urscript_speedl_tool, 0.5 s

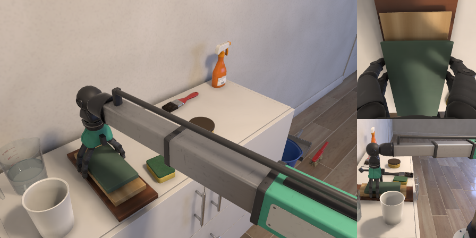R -255 670 732, 0 100 -1, 75 0 66, 125, tips 18 -71 147, 18 71 147, -18 70 147, -18 -71 147. Camera 708, 0 56 83, 100 0 0

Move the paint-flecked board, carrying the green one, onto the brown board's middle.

speedl(in_tool([-0.001, 0.000, -0.097, 0.00, 0.00, 0.00]), a=5)
rq_move(2)
set_thumb([0.000, 0.000, 0.000])
set_index([0.000, 0.000, 0.000])
set_middle([0.000, 0.000, 0.000])
set_ring([0.000, 0.000, 0.000])
